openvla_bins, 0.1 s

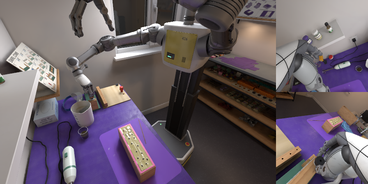R -343 13 925, 1 82 58, 73 39 -56, 18, tips 16 33 134, 26 69 135, 7 66 134, -11 47 60. L -149 -218 450, 1 82 58, 74 -39 54, 104, tips 9 10 133, 25 -112 135, 6 -113 135, -11 -113 131. Base. Camera 687, -1 -82 -58

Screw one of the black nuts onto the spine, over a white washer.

128 128 129 129 160 150 7 128 128 128 128 128 128 128 128 128 128 128 128 128 128 128 128 128 128 255 128 128 128 128 128 128 128 128 128 128 128 128 128 128 128
